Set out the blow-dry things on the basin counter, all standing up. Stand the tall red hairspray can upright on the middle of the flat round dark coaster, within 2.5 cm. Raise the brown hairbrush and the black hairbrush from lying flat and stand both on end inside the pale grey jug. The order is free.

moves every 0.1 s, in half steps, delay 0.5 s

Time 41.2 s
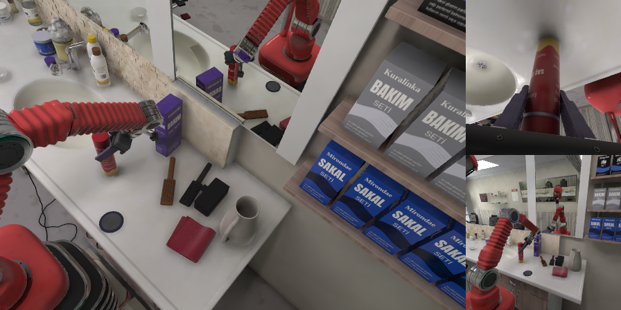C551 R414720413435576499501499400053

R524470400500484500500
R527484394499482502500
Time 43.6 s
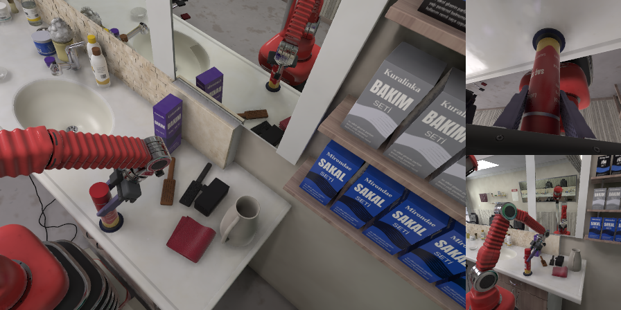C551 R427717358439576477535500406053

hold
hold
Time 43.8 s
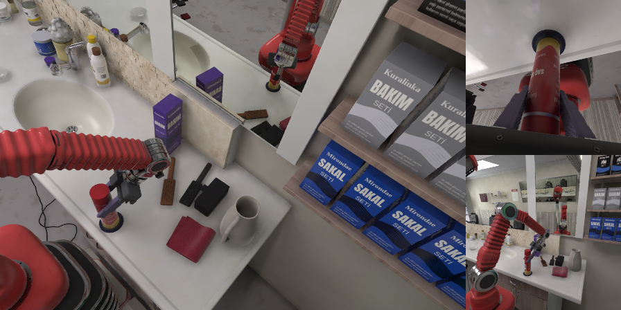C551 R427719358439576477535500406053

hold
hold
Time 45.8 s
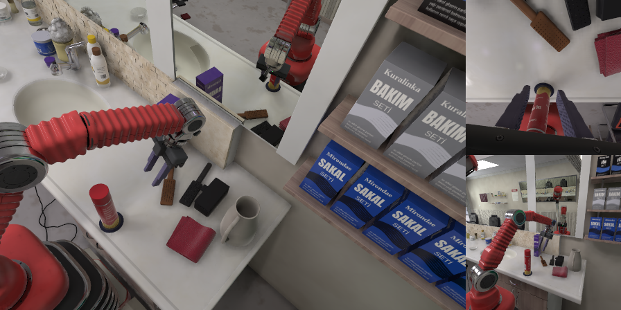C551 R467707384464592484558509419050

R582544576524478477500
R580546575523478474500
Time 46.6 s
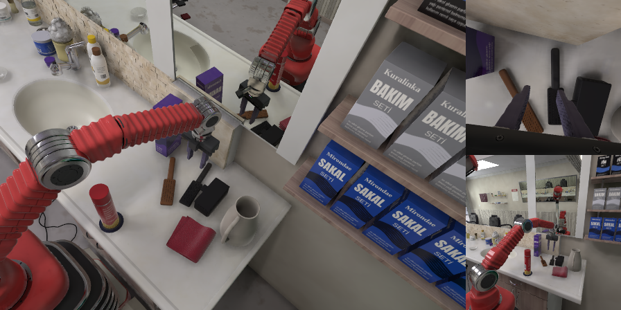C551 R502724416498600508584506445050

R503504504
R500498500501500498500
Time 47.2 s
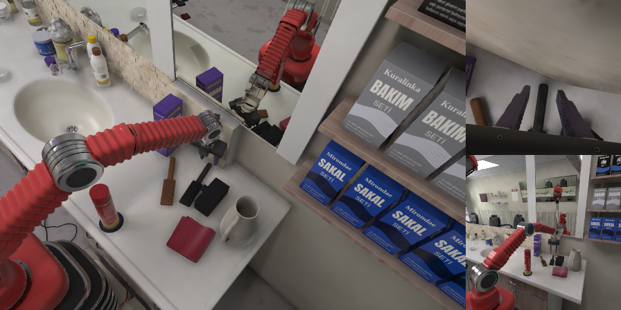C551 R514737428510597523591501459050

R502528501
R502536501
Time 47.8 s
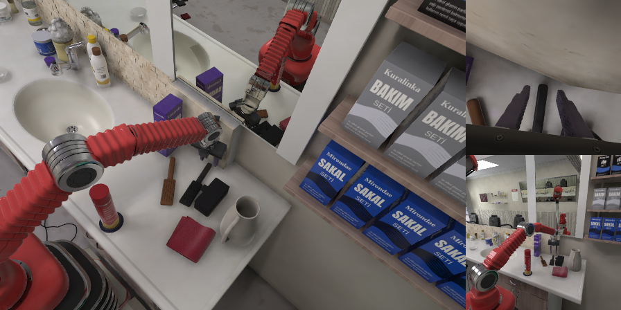C551 R514739427510597523591500459050

hold
R498498499500500500460
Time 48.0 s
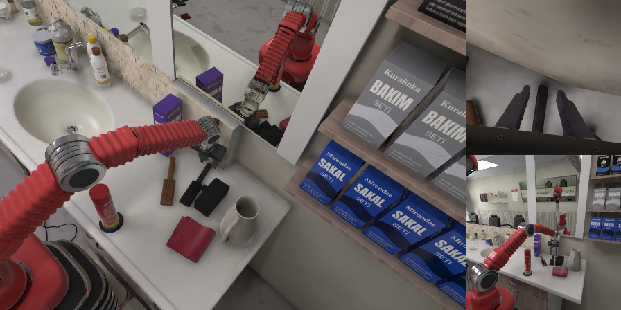C551 R515743428510597523591500459050

R500496500500500500460
R500498500
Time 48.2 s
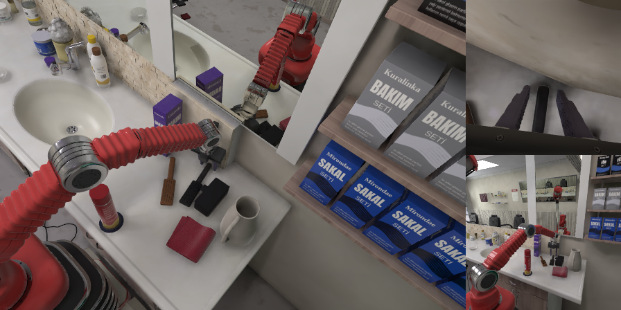C551 R515748428510597523591500459050

hold
hold
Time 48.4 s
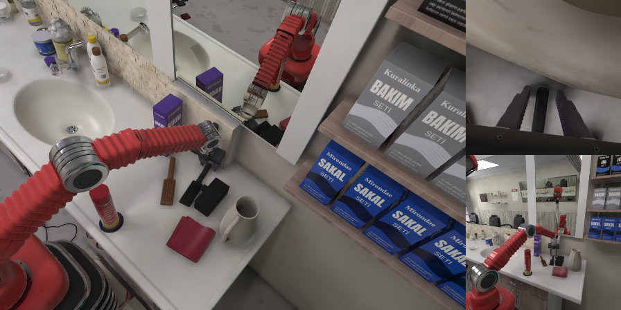C551 R515750428510597523591500459044

hold
hold
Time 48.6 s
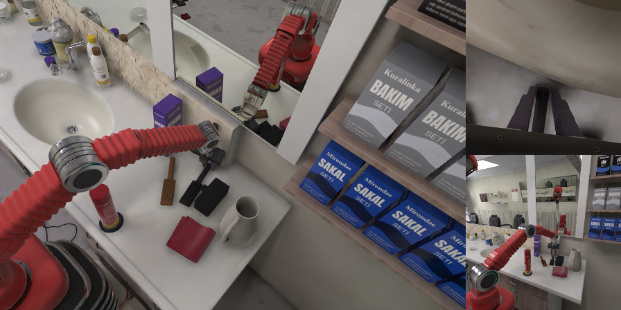C551 R515750428510597523591500459026

R498488499
R498476499
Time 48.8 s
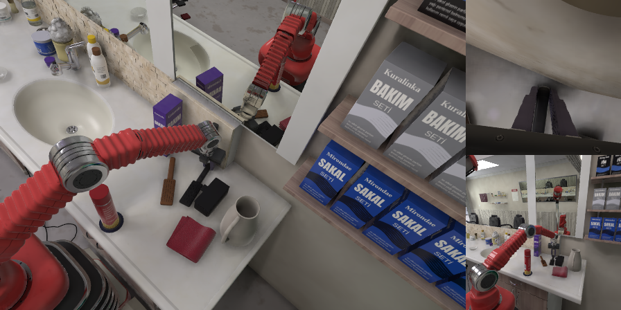C551 R515750428510597523591500459023

R496452498504500500500
R491434495509498500500
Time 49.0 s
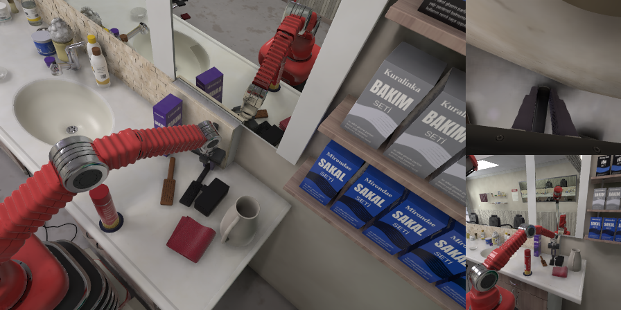C551 R515750428510597523591500459023

R482414491515496497500
R476404485522494496500
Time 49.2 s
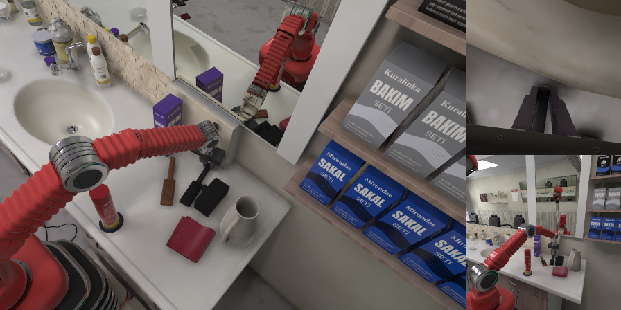C551 R515749428510597523591500459023

R475396480528492495500
R474396477530492496500
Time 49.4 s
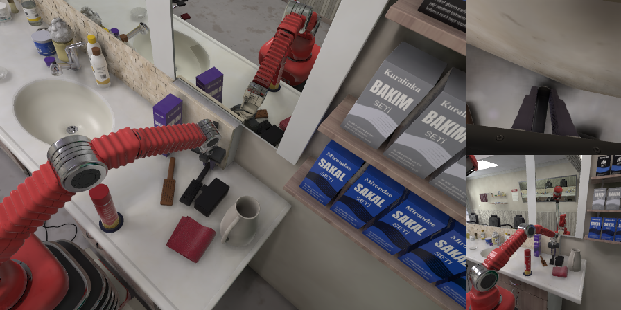C551 R515746428511597523591500459023

R477396472530494496500
R481398467530494496500
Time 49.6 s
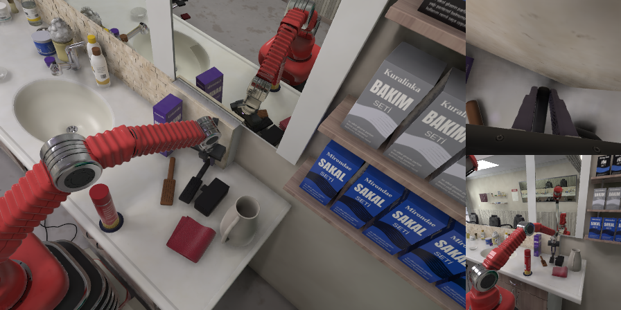C551 R514741428511596526591501459023

R486396463531492494500
R489398458531492494500
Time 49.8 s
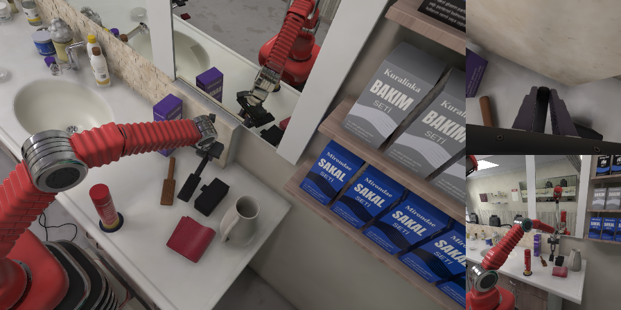C551 R511728426512592537592503462023

R492400455530492496500
R496402452530492496500
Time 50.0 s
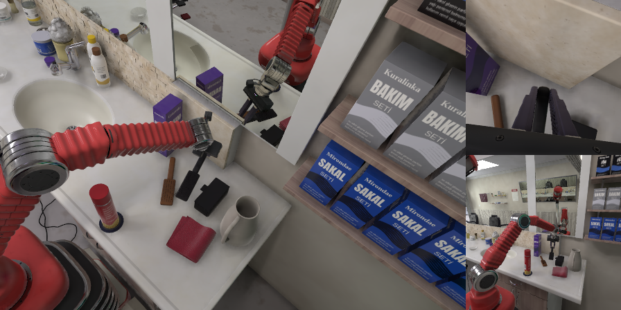C551 R508717424513587548593505465023

R499402447531494494500
R503404443531494494500
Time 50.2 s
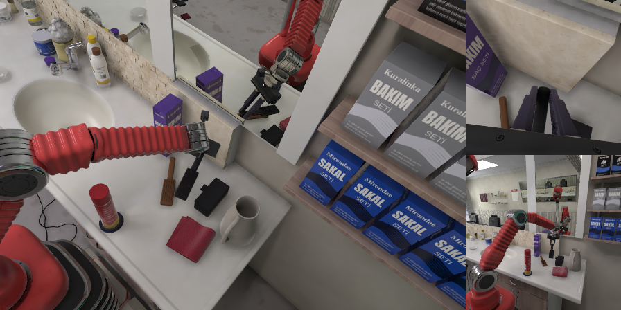C551 R507706420514580558594507467023

R507408440531492494500
R513410439531492494500
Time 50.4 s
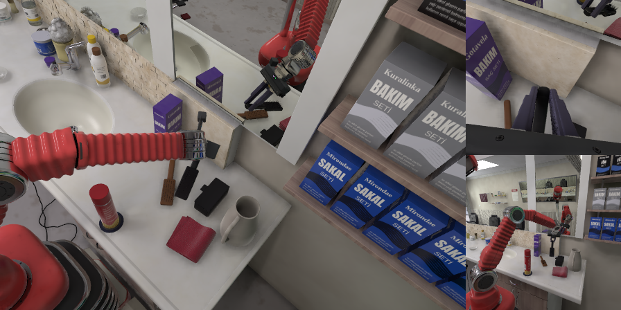C551 R506695415514573567595508471023

R516412436531492494500
R522416434531492494500
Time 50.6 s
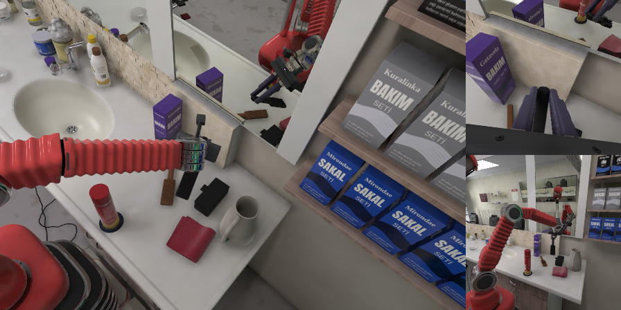C551 R505685410514564575596509474023

R526420430531494494500
R533424427531494494500
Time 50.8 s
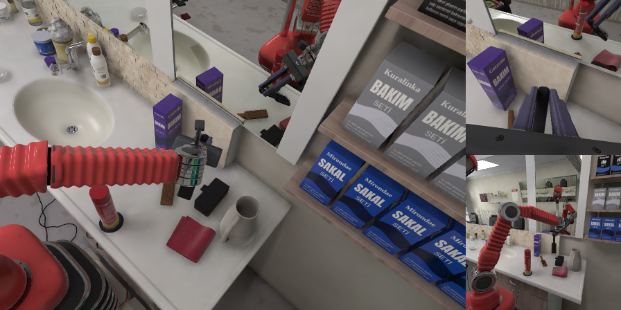C551 R506675404514555582597510477023

R538428425531492494500
R544434426533492493500
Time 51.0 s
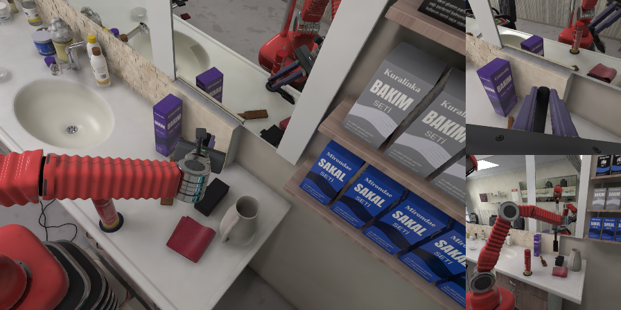C551 R508665397513545588598509481023

R553446426533494493500
R564458428532494495500
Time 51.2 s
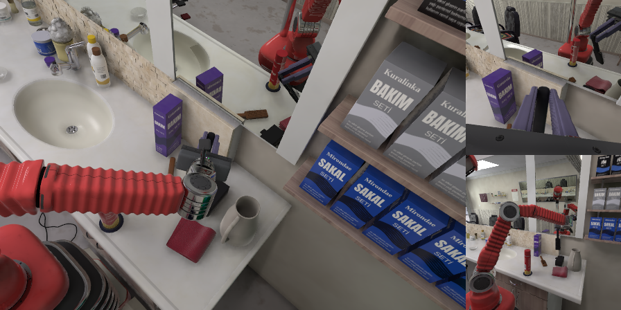C551 R510656390511534593598509485023

R575476436532492495500
R582494449533492493500
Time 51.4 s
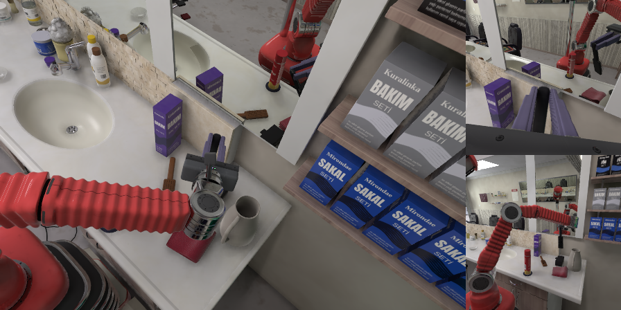C551 R514648382510523597599508488023

R582516469531494494500
R575530488530496496500
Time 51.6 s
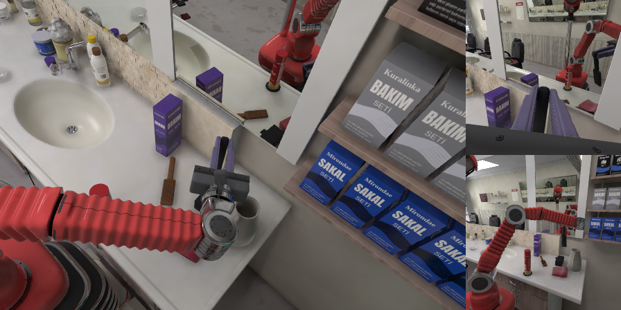C551 R519642374508511599599507492023

R555532500524496497500
R533526506515498497500
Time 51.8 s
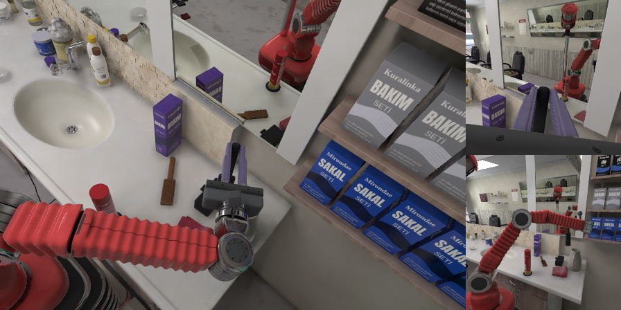C551 R526638366505500600600505495023

R514512508507500499500
hold
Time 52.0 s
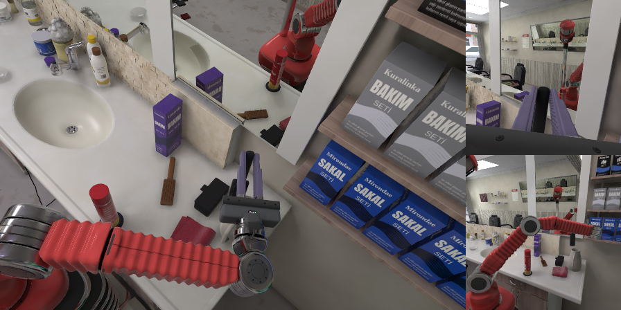C551 R535638361502489599600502498023

hold
R500500500
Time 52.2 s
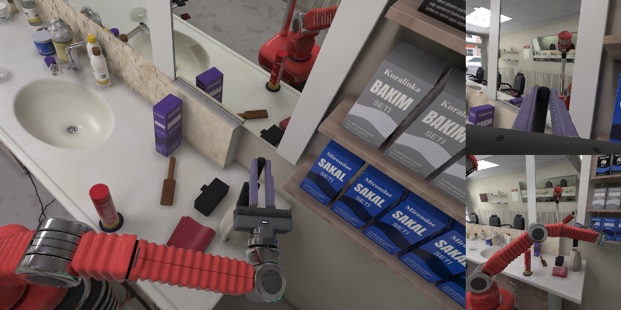C551 R542642360500479598600501500023

hold
R500504500
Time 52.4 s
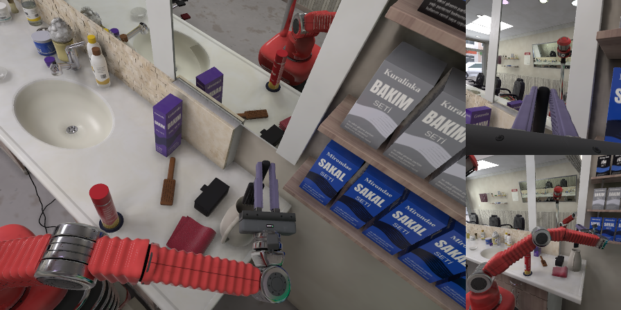C551 R545645360499475597600500501023

R500512500
R500526500
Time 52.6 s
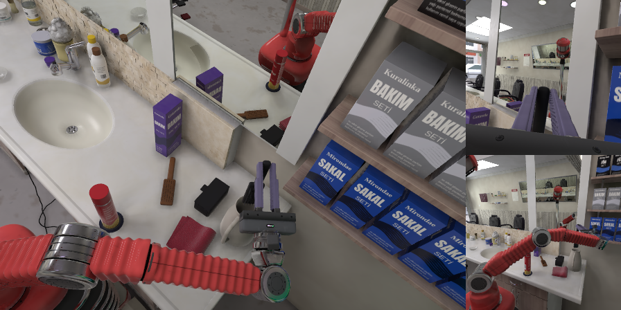C551 R545645360499474597600500501023

R501540498
R501554498
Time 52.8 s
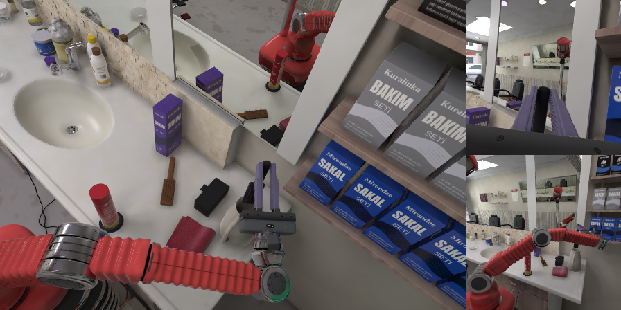C551 R545645361499474597600500501023

R499566497
R499578497
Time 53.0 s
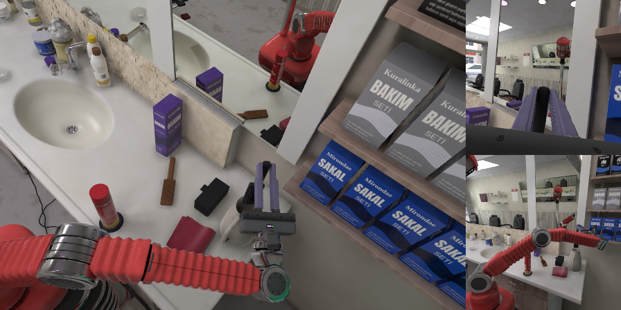C551 R545646361499474597600500501023

R499590497
R499596497
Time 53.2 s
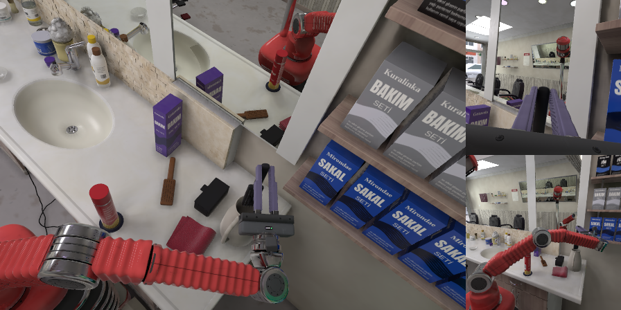C551 R545649361500474597600500501023

R500596496
R500588491503498499500
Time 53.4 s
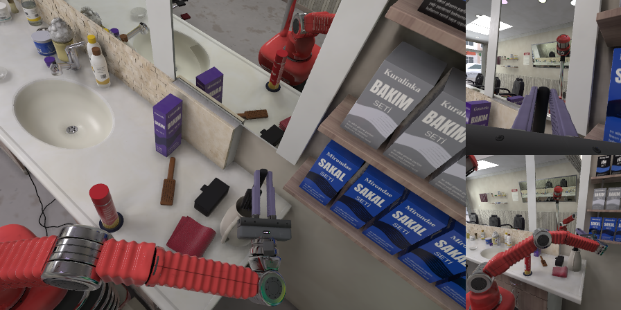C551 R545656360500474597600500501023

R499576486504498500500
R499562481506500501500
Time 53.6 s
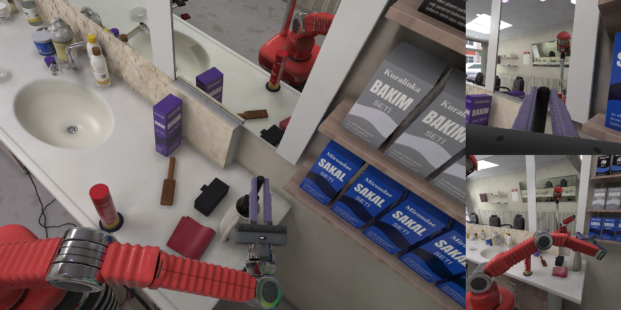C551 R545665360500474597600500500023

R498550478507500499500
R501534482507500499500
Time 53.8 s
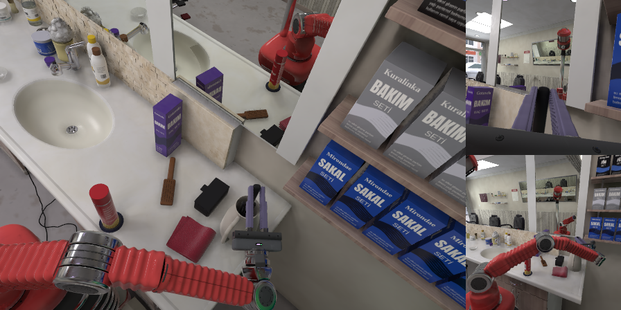C551 R545676360500474597600500500023

R499520488
R498508495
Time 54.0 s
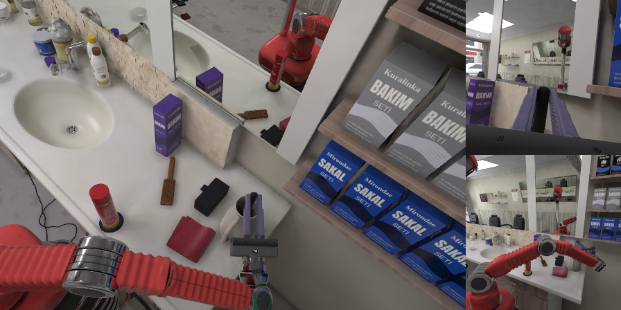C551 R545686359499473596600500501023

R499500497
hold
